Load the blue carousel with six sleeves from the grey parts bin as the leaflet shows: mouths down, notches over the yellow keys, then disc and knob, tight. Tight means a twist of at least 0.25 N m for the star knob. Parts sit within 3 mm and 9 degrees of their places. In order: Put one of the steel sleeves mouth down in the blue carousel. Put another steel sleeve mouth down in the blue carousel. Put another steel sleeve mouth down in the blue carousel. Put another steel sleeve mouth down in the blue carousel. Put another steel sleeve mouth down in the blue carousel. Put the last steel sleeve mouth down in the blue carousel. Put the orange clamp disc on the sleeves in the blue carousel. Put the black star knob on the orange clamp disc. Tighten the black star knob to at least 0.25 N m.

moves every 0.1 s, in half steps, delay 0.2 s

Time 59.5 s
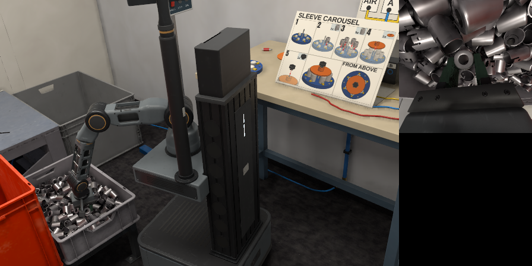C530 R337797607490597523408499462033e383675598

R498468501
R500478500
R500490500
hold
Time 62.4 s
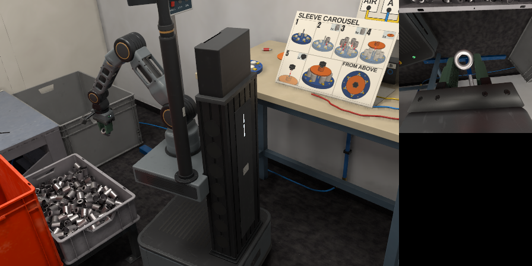C530 R367724665495599510423490563033e420617626

R586436568492550512500
R589436564493550514500
R592438563496550515500
R594438557496548515500
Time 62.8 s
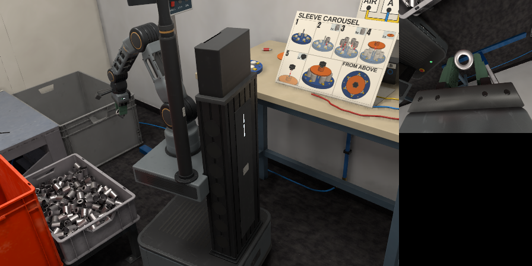C530 R386709680488599506454489588033e436609627

R597438554496550515500
R599440549498550516500
R604440545499548518500
R608440538499548518500
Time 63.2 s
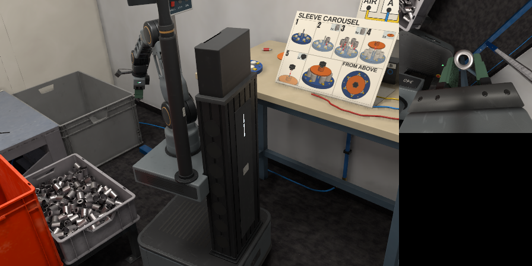C530 R408695692478597510492488599033e450604623

R607442532501548517500
R609442525503548516500
R613440519503548518500
R614442512505548517500
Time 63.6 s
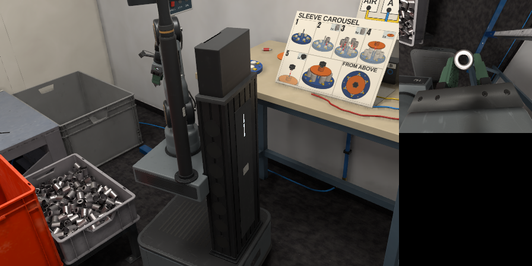C530 R432682699469593520530490595033e459602614

R615444503507546517500
R613444495508546518500
R617444489510548518500
R614450482512546517500
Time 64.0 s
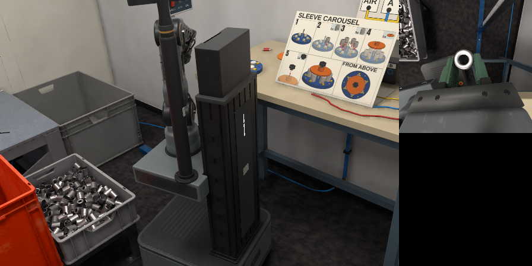C530 R457669701466587536563493577033e461601604

R611456474512544517500
R602468469513542514500
R590482470514538512500
R566510476510528509500
